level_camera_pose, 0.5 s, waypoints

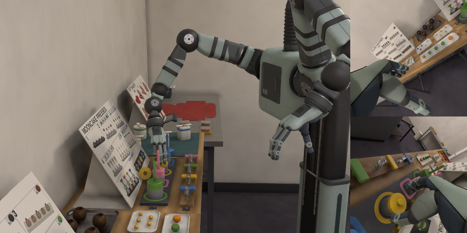R -59 566 1485, 1 100 0, 15 0 -99, 59, tips 13 3 105, 20 75 105, 5 75 105, -8 34 55. L 271 352 954, 0 100 0, 97 0 25, 81, tips 13 10 103, 18 -89 104, 3 -89 105, -11 -90 102. Base. Camera 625, 0 26 96, 100 2 0
R485641621501600500515500401059t500500500i500500500m500500500r500500500 L568588489500600500597500525081t500500500i500500500m500500500r500500500 B500500500

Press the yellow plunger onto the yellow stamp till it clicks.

R483634621506600496487497401023t500518500i500480500m500480500
